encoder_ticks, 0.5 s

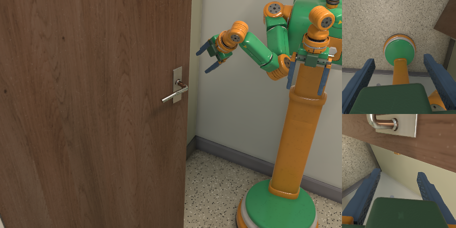R joints 59 -21 40 115 78 103 126, 250 -381 1103, -32 -54 -77, -44 -64 63, 60. L joints 124 -9 -104 49 127 -98 56, 380 -27 1164, 0 0 -100, 0 -100 0, 80. Torso joints 880. Camera 1499 -40 1897, -73 -27 -63, -35 94 0
2724,1808,2504,3354,2939,3215,3476,60,3454,1950,860,2603,3496,930,2685,80,880

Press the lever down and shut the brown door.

2572,1865,2366,3070,3041,3159,3778,60,3454,1949,861,2602,3497,929,2684,80,880
